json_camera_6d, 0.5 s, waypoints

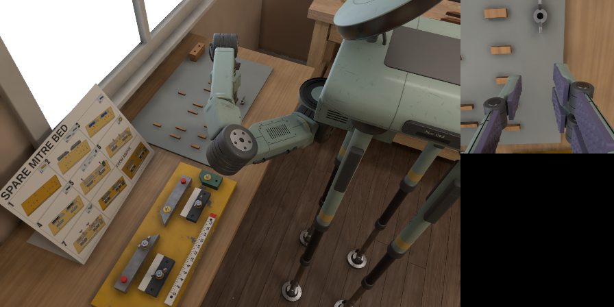R -16 -156 1262, -1 62 79, 89 37 -28, 32. Base. Camera 1007, 1 -61 -79
{"arm": {"position": [-0.016, -0.156, 1.262], "rotation": [0.458, -0.697, 0.552, 0.889, 0.366, -0.276], "gripper": 0.032}, "base": [0.000, 0.000, 0.000]}

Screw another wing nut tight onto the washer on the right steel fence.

{"arm": {"position": [0.017, -0.178, 1.326], "rotation": [0.412, -0.719, 0.560, 0.911, 0.332, -0.245], "gripper": 0.032}, "base": [0.000, 0.000, 0.000]}
